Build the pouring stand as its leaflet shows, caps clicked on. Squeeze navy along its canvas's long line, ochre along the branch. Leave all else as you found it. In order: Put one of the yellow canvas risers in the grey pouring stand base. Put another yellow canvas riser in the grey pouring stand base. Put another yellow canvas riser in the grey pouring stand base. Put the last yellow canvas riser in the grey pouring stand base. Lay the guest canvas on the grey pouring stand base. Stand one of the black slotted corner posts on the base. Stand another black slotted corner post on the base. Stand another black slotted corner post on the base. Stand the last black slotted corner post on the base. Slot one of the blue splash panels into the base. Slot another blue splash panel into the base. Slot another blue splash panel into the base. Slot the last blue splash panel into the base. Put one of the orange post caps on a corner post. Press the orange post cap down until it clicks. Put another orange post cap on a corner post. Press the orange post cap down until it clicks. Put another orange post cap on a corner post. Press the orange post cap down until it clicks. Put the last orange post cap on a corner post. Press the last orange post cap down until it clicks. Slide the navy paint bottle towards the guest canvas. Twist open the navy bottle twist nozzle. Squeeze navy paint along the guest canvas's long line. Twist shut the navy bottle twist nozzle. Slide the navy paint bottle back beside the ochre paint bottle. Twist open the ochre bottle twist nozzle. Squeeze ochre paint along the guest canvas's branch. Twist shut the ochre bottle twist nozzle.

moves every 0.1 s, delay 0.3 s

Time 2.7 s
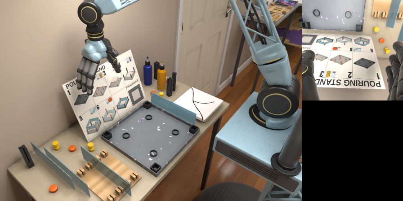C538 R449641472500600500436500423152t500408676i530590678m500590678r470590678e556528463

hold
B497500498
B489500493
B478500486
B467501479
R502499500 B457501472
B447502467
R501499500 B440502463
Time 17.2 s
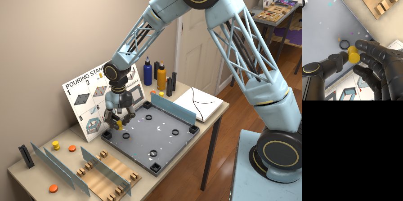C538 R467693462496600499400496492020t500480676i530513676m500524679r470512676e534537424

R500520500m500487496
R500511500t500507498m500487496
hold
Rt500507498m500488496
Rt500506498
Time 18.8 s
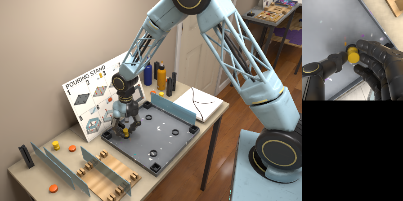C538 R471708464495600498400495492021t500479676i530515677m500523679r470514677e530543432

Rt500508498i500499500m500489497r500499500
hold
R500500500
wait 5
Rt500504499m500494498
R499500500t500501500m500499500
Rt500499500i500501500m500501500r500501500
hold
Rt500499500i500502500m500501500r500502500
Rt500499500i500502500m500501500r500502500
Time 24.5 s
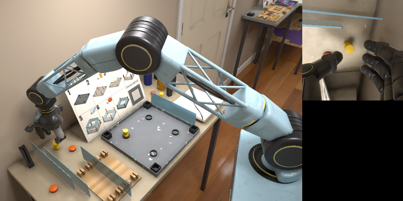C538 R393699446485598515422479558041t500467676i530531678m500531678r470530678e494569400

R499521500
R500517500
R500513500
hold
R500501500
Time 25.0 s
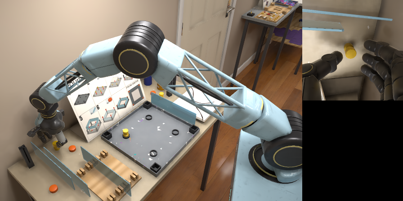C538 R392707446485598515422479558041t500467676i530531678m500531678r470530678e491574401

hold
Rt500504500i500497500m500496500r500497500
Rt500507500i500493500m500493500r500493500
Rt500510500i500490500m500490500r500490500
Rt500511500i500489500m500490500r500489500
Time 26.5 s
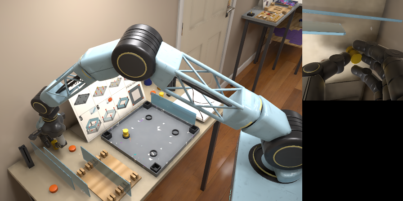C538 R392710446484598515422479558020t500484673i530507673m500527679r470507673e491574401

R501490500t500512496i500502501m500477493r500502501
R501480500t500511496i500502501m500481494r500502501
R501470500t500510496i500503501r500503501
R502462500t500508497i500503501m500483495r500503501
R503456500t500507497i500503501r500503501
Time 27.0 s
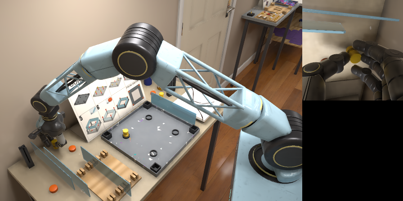C538 R393706446484598515422479558020t500483675i530509674m500526679r470508674e492572401

R503453500t500506498m500481494
R503452500t500507498m500480494
R503449500t500509497m500481494
R502444500m500483495
R509446501m500485495
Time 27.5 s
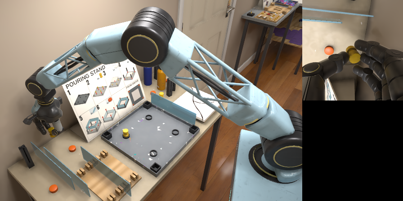C538 R394684446484598515422478558021t500480676i530512675m500524679r470512675e500560400

R521456502t500509497i500501501
R538471503r500501501
R555486504t500508497
R566496505m500486496
R571500506500500499500t500507497i500501500m500487496
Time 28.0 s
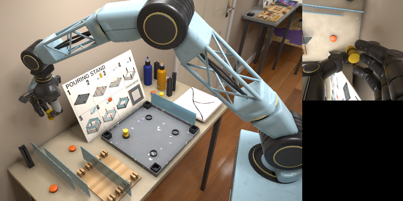C538 R402661447484598515422478558021t500480676i530513676m500524679r470512676e512546398

R571500506r500501500
R571500506t500507498m500486496
R571500506
R571501506t500509497i500499500m500485495r500499500
R570502509
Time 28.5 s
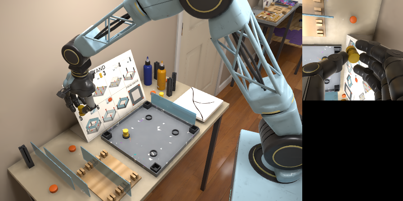C538 R434660449484597515422478558021t500479676i530514676m500524679r470513676e530531397

R568505516
R564509527t500509497m500487496
R557514538
R548518547t500508497i500501500m500488496r500501500
R539521554
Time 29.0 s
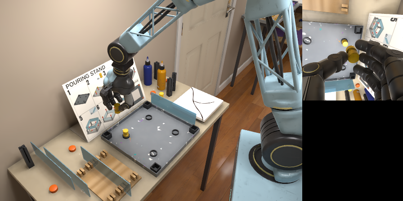C538 R469661455484597515422478558021t500479676i530513676m500523679r470513676e553519396

R532523558t500507498
R528525560m500487496
R523526553t500508497
R517527539
R510528524
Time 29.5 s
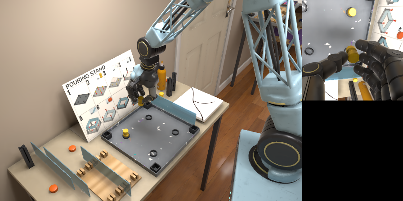C538 R492672483485598514421479558021t500479676i530514676m500523679r470513676e556522413

R505529513
R503531506
R501531502
R500531501
R500531500
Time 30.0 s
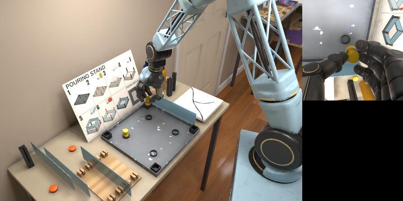C538 R497687496485598514421479558021t500479676i530514676m500523679r470514676e551529428

R500529500
R500524499
R500516499
R500507500
hold
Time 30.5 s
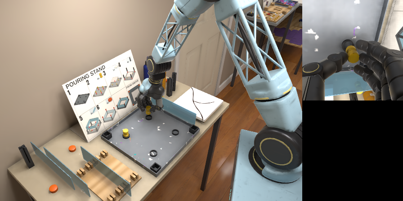C538 R497702496485598514421479558021t500479676i530514676m500523679r470514676e545536437

hold
hold
R501501500499500500500
R501503499497500498500
R501504500497500497500
R500505500498500498500
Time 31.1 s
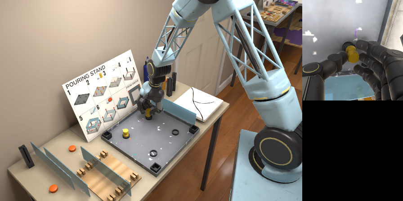C538 R497704496485598515421479558021t500479676i530514676m500523679r470514676e544538438

R500505499
R501505500
R500506500
R500506500
R500504500
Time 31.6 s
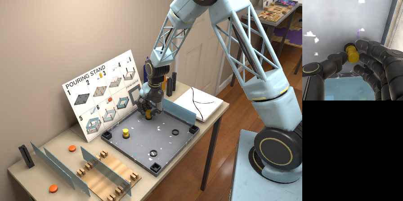C538 R498706496487599511421483559021t500479676i530514676m500523679r470514676e542539439

Rt500509497m500486496
Ri500499500r500499500
Rt500510497m500485495
hold
R500501500t500505499m500492498
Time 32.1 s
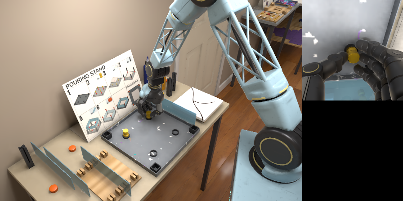C538 R498708496487599511421483559020t500479676i530513676m500523679r470513676e542540440

R500500500t500499500i500501500m500499500r500501500
R500499500m500501500
Rt500499500i500502500r500502500
Rt500499500i500502500m500501500r500502500
Ri500502500r500502500
Rt500495499i500506500m500504499r500506500
Rt500491499i500511501m500507499r500511501
Rt500490499i500513501m500507499r500513501
R500497500t500493500i500510501m500504499r500510501
R500490500t500497500m500500499r500506501
R500480500m500499500
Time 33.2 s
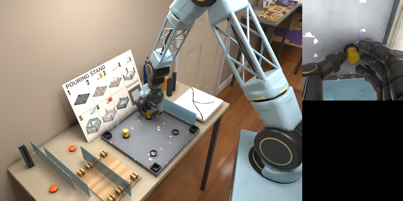C538 R498708496487599511421483559035t500472676i530523677m500530678r470522677e542540440

R501470500e509484481
R503466505r500501500e512484481
R508470517499498499500i500501501e512490493
R513476533498497498500
R519479550497496496500
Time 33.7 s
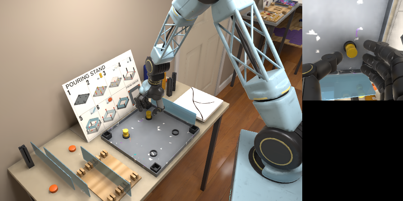C538 R498701496487599511421483559040t500467676i530530677m500531678r470530678e545536436

R523481560496495495500
R526486565496495495500
R525494563496495496500
R521503554497495496500
R516511540498496497500
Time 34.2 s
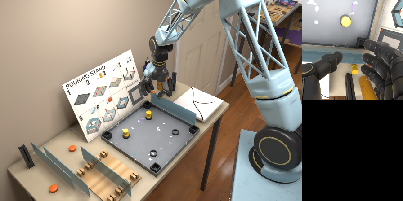C538 R507687517492599506416490554040t500467676i530531678m500531678r470530678e551537443

R509521523
R504526509
R500525501501500500500
R500519499
R500510500
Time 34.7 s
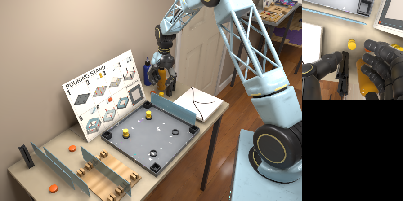C538 R515692538497600501413497549040t500467676i530531678m500531678r470530678e551548457

hold
hold
R499508499500500499500
R499517500
R499524500
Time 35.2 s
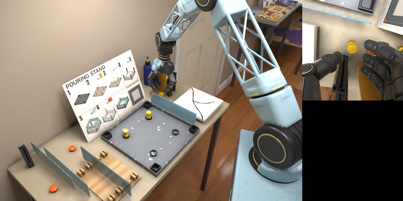C538 R515698539497600501413496549040t500467676i530531678m500531678r470530678e550550459

R500522500
R501517499
R500512500
hold
R500502499
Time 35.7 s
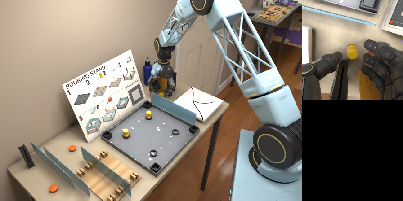C538 R515707538498600501413497549040t500467676i530531678m500531678r470530678e547555463

hold
Rt500503500i500496500m500497500r500497500
Rt500506500i500492500m500493500r500493500
Rt500510500i500490500m500490500r500490500
R500500500t500511500i500494500m500489500r500489500
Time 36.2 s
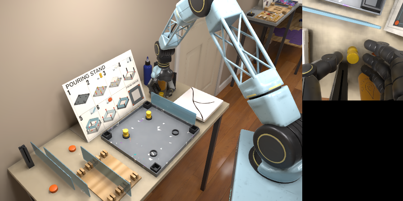C538 R515710538498600501413497549040t500467676i530531678m500531678r470530678e547556464

Rt500504500i500494500m500495500r500495500
Rt500499500i500499500m500499500r500501500
Rt500509497i500495498m500494498r500497499
Rt500520492i500491496m500489496r500491497
Rt500526488i500487495m500485494r500487495
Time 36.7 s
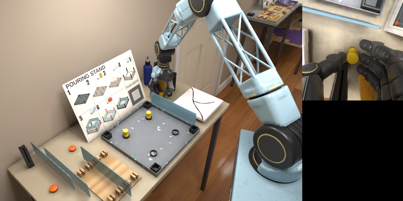C538 R515710538498600501413497549022t500476676i530521678m500522679r470519678e547556464

Rm500483494
Rt500518492i500493498m500477492r500494498
Rt500514495i500497500m500473491
Rt500512496m500473491
Rt500511496i500501501r500500501
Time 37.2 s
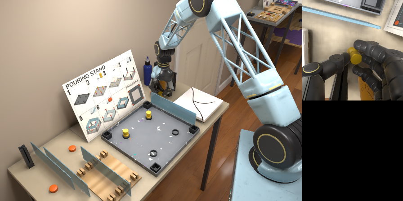C538 R515710538498600501413497549019t500486672i530508673m500528680r470508673e547556464

Rt500510496i500502501m500480494r500502501
R500497500t500507498i500504502m500482495r500503502
R500491500t500505499i500504502m500483495r500504502
R500480500t500503499i500504501m500484495r500504501
R500468500t500503499i500503501m500485496r500504501
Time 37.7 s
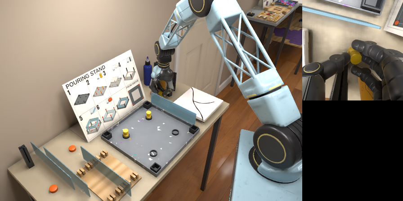C538 R515709538498600501413497549020t500484674i530507674m500527680r470507674e547556464

R500455499t500502499i500503501m500487496r500503501
R501444496m500485495
R503444486t500506498i500501500
R506457469t500508498i500499500m500486496r500499500
R510476452t500510497m500486496
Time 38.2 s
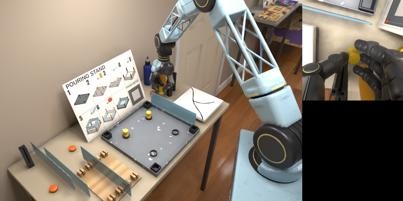C538 R515697538497600502413497549021t500480675i530512676m500524679r470512676e550550459

R513491439
R514502432
R514509430t500507498m500487496
R514516431t500506498i500501500m500488496r500501500
R514522433t500505498
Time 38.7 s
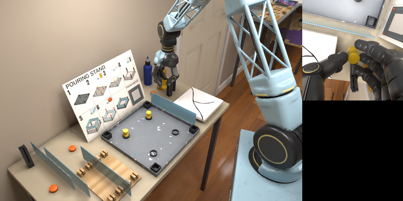C538 R519679517497600502413496549020t500480676i530512676m500523679r470512676e558530437

R514527436t500505499m500489497r500502501
R513529438t500504499i500501501
R511529447t500505498m500487496
R508528462i500501500m500489497
R505526479t500505498m500490497
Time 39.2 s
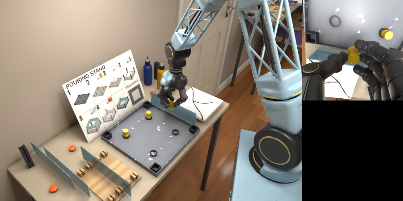C538 R526688486497600502413497549021t500479676i530512676m500523679r470513676e561524426

R502523492i500501500
R501516498m500489496
R500508500t500507498i500499500
Ri500499500m500488496
Rr500499500
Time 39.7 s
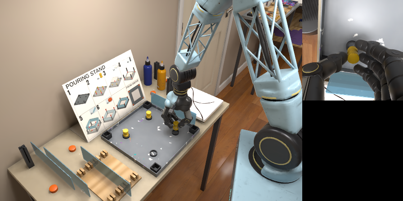C538 R530703469498600502413497549021t500478676i530514677m500522679r470514677e556528429

hold
R499501500m500490497
R499503501
R500505501t500506498i500501500r500501500
R500506500
R501506500t500505498m500490497
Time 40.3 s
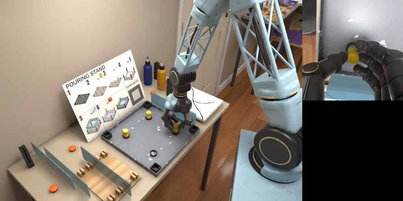C538 R530704469497600501413497549021t500478676i530513677m500522679r470513677e556528430

R500506500
R500506500t500506498m500489496
R500505500t500507498i500499500r500499500
R500504500t500508497m500488496r500499499
Rt500509497
